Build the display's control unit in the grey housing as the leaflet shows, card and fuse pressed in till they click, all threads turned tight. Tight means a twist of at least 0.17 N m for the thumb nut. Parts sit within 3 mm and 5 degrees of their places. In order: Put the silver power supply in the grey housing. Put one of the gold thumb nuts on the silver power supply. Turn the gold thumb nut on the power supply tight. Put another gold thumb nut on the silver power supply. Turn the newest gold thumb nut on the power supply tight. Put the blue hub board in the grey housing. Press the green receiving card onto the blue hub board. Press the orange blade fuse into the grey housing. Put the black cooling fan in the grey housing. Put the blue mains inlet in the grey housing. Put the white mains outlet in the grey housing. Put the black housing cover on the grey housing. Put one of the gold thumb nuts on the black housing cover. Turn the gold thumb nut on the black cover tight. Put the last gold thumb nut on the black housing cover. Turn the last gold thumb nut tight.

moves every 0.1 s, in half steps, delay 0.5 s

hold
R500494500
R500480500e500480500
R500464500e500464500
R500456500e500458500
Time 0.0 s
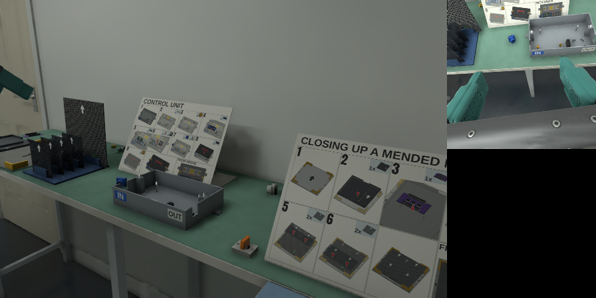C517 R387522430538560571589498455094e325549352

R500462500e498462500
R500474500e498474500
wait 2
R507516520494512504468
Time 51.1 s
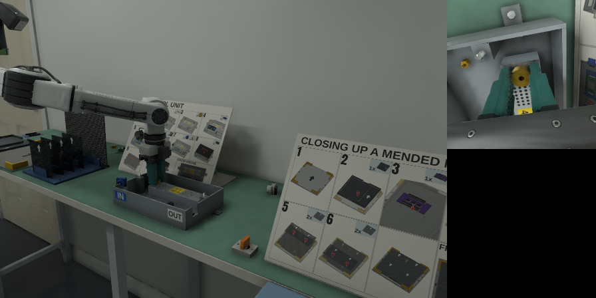C517 R447601499500600500554500584024e375523463

R500500502500612500500
R500500502500612500500
R500500502500612500500
R500500502500612500500e502506502
R500500502500612500500
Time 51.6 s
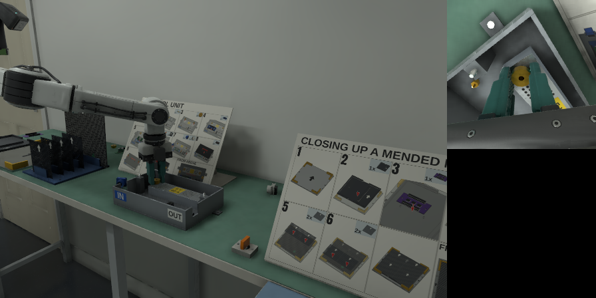C517 R447601498500600500590500543024e375523463

R502500502500610500500
R502500500500610500500
R502500500500612500500
R502500500500612500500
R502500500500612500500
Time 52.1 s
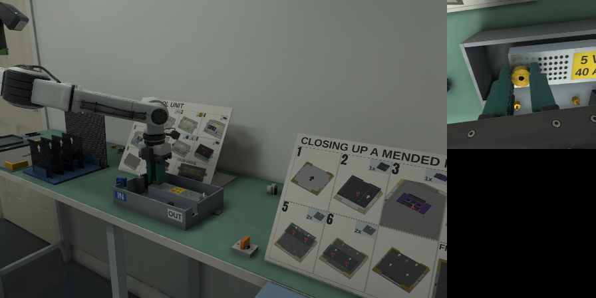C517 R447601499500600500582500443024e375523463

R502500500500612500500
R502500500500612500500
R502500500500612500500
R502500500500612500500
R502500500498612500500
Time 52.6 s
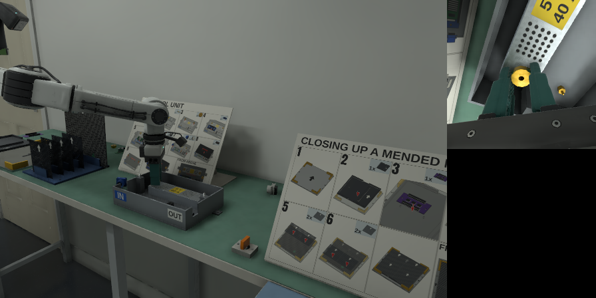C517 R447601499500600500493500400024e375523463

R502500500498612500500
R500500498500612500500
R500500498500604500500
R500500498500564500500
R500500500500524500510
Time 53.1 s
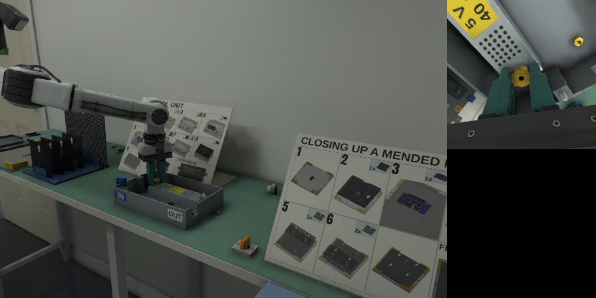C517 R447601499500600501410500457024e375523463

R500500500498504500508
hold
hold
hold
hold
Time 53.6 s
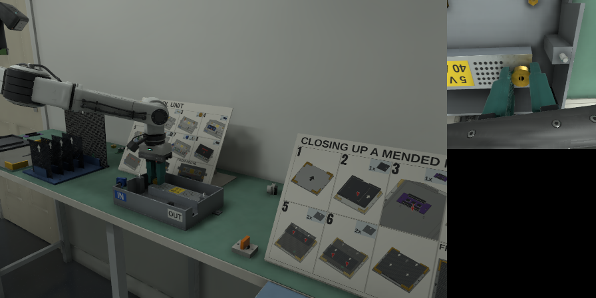C517 R447601499500600501410500544024e375522463

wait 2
R500498500502454500500
R500498498502408500500
R498498498500390500500
R498500500500388500500
R500500500500388500500
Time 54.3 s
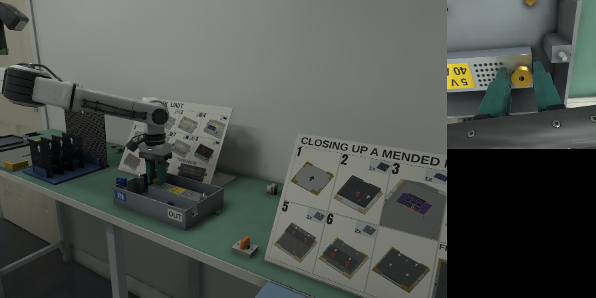C517 R447602499500600500411500545032e376522464

R500500500500388500500
R500498500500388500500
R500498500500390500500
R500500500500390498500
R500500500500388498500
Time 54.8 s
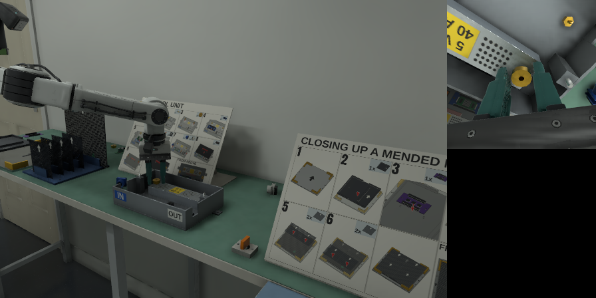C517 R447601499500600500404500472032e375522463

R500500500500388500500
R498498500500388502500
R498498500500388500500
R500498500502388500500
R500500500502388500500
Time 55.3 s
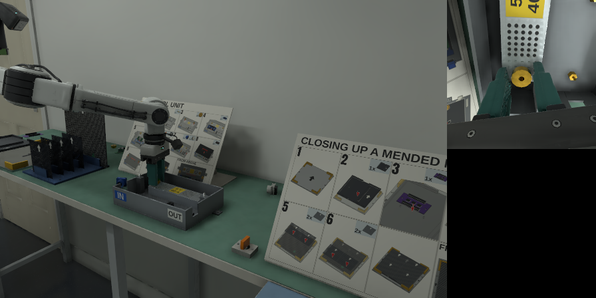C517 R447601499500600500476500403032e375523463

R500500502500390500500
R500500500500390500500
R500500500500388500500
R500500500500388500500
R500498500500388500500
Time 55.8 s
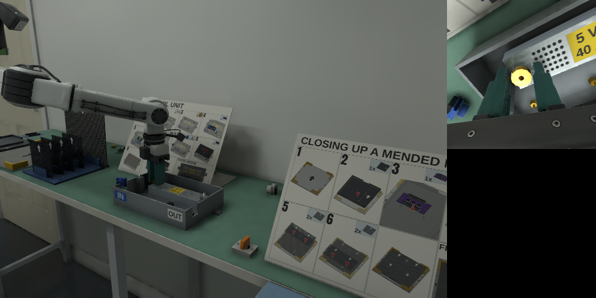C517 R447601498500600500573500431032e375523463

R500500500500388500500
R498500498500396500500
R498500500500436500500
R500498500500478500500
R500498500500496500500
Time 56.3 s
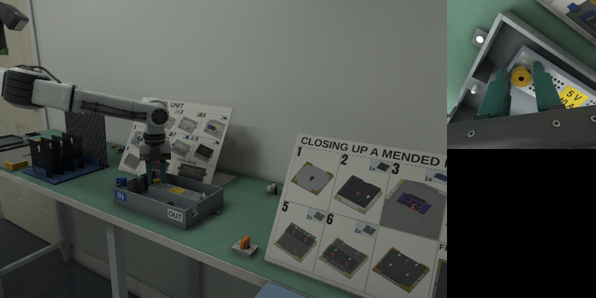C517 R447601499500600500596500528032e375523463

R500500500500500500469
R500500500
hold
hold
hold
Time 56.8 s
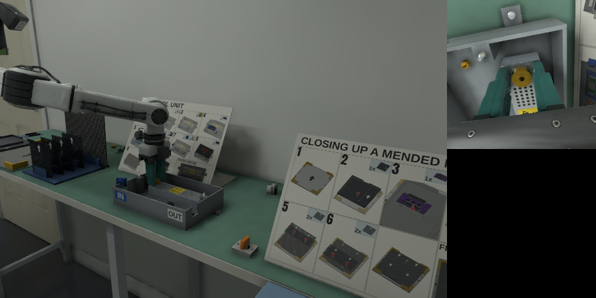C517 R447601499500600500555500584032e375523463

hold
R500498500500508500500
R500500500500546500500
R500500500500588500500
R500500500500608500500
R500500500500610500500
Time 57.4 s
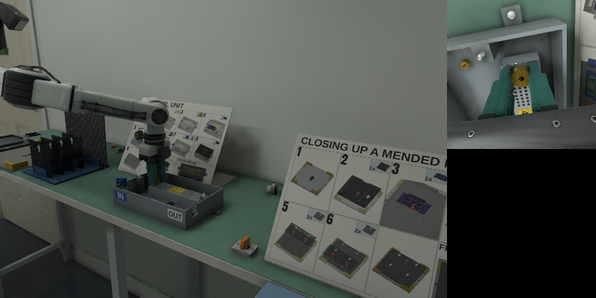C517 R447601499500600500554500584023e375523463

R500500500500610500500e496506498
R500500500500612500500
R500500500500612500500
R500500500500612500500
R500500500500612500500
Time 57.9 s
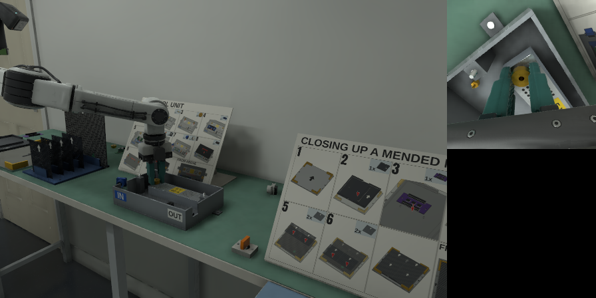C517 R447601499500600500590500543023e375523463

R500500500500612500500
R500500500500612500500
R500500500500612500500
R500500500500612500500
R500500500500612500500
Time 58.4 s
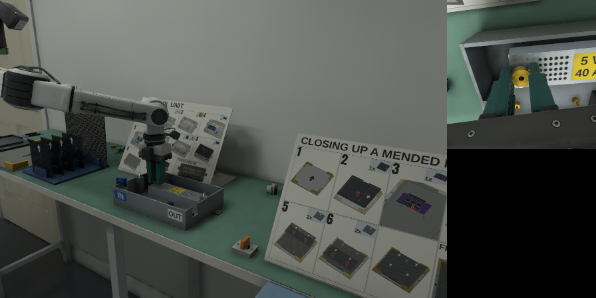C517 R447601499500600500583500444023e375524463

R500500500500612500500
R500500500500610502500
R500500500500610502500
R500500500500612500500
R500500500500612500500
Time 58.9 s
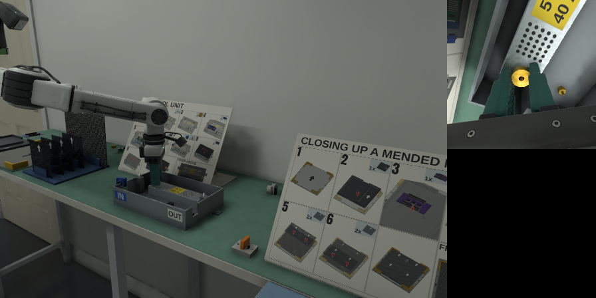C517 R447602499500600500492500400023e375523463

R500500500500612500500
R500500500498612500500
R500500500500604500500
R500500500500566500500
R500500500500524500510
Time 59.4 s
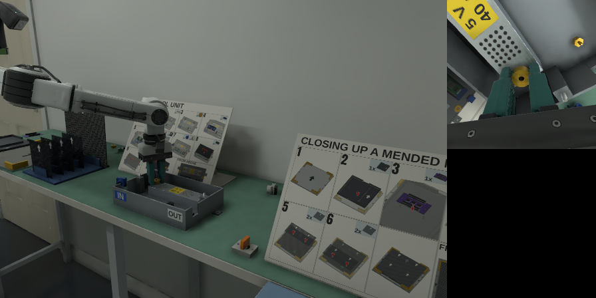C517 R447602499500600500410500456023e375523463

R500500500500504500509
hold
hold
hold
hold
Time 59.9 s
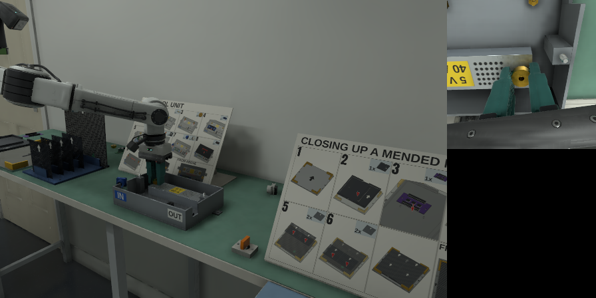C517 R447602499500600500410500544022e375522463

R500498500500492500500
R500498500500452500500
R500500500500412500500
R498500500500394500500
R498500500500388500500
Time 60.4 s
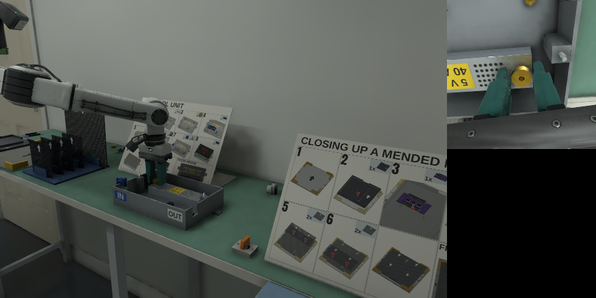C517 R447602499500600500411500546031e375522463

R500498498500388500500
R500500500500388500500
R500500500500388500500
R500500500500388500500
R500498500500390500500
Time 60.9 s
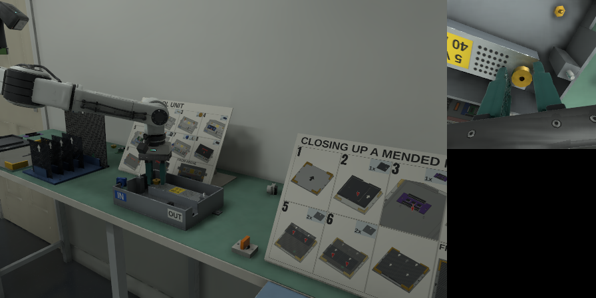C517 R447602499500600500400500493031e375522463

R500498500500390500500
R500498500502388500500
R500500500502388500500
R500500500500388500500
R500500500500388500500
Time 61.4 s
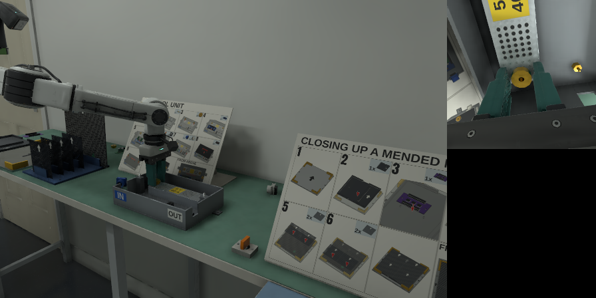C517 R447602499500600500457500410031e375523464

R500498500500388500500
R498500500500390500500
R500500500502390500500
R500500498502388500500
R500498498500388500500
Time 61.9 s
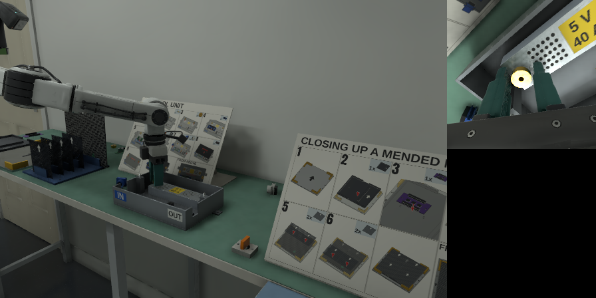C517 R447602499499600500557500418031e375523464

R500498500500388500500
R500500502500388500500
R498500500500396500500
R498498500500436500500
R500498500500478500500
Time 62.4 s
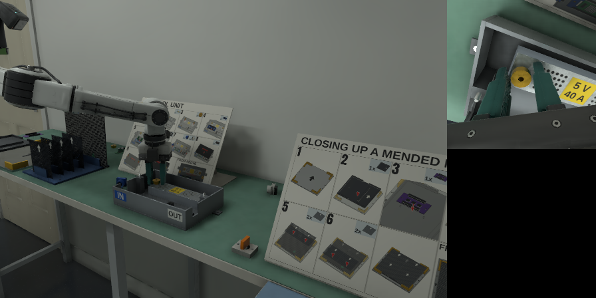C517 R447602499499600500600500508031e375523464

R500500500500496500500
R500500500500500500469
hold
hold
hold
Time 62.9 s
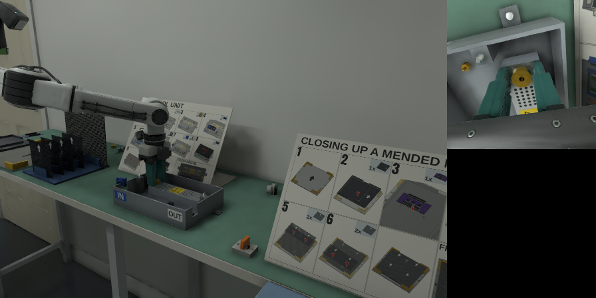C517 R447602499500600500556500583031e375523463

hold
hold
hold
hold
R500500500500546500500
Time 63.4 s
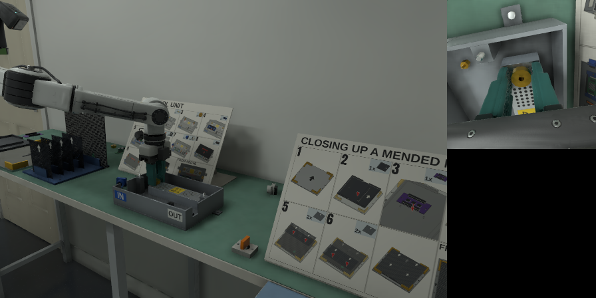C517 R447602499500600500555500584024e375523464

R500500500500592500500
R500500500500610500500
R500500500500612500500e498506498
R500500500500612500500
R500500500500612500500
R500500500500612500500
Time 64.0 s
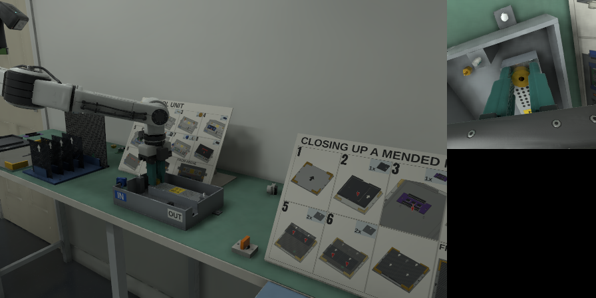C517 R447602499500600500573500569022e375523464

R500500500500612500500
R500500500500610500500
R500500500500610500500
R500500500500612500500
R500500500500612500500
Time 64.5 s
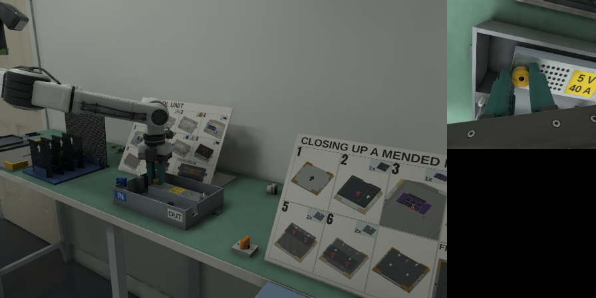C517 R447602499500600500596500472022e375524463

R500500500500612500500
R500500500500612502500
R500500500500612502500
R500500500500612500500
R500500500498612500500
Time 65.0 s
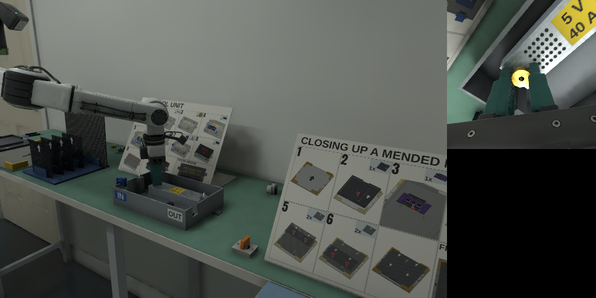C517 R447602499500600500524500403022e375523463

R500500500500612500500
R500500500500612500500
R500500500500610500500e502506502
R500500500500610500500
R500500500500604502500
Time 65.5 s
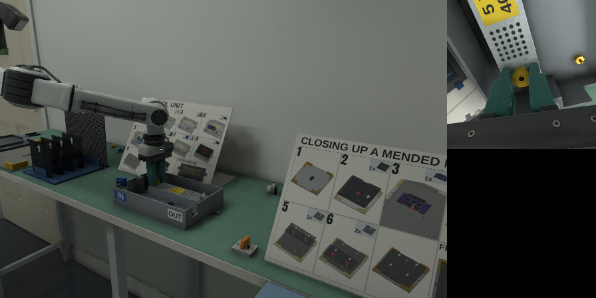C517 R447602499500600500428500431022e375523463

R500500500500566502500
R500500500500524500510
R500500500500504500509
hold
hold
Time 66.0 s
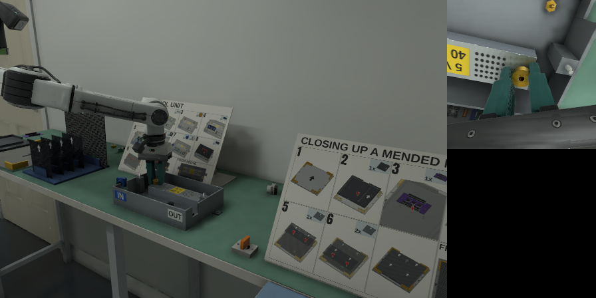C517 R447602499500600500404500527022e375523463

hold
hold
R498498500500492500500
R500498500500454500500
R500500500500412500500
